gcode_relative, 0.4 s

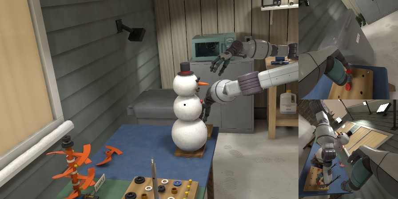R 719 -344 356, 46 32 -83, 33 80 49, 78, tips 21 9 153, 30 107 154, 6 107 154. L 822 -208 37, 18 14 -97, -64 77 -1, 7, tips 21 -37 153, 24 -76 155, 9 -53 87. Base. Camera 484 1828 914, 31 -90 -32, -95 -30 -10

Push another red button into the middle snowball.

T1 G91 G1 X0.0 Y0.0 Z0.0 A0.0 B0.0 C0.0 S78.0
T2 G91 G1 X-32.5 Y20.7 Z59.2 A0.4 B-13.6 C0.0 S0.0
T2 M100 (thumb) 0.8 -3.1 -0.2
T2 M100 (index) 0.8 3.1 0.0
T2 M100 (middle) 0.1 -0.5 -2.5
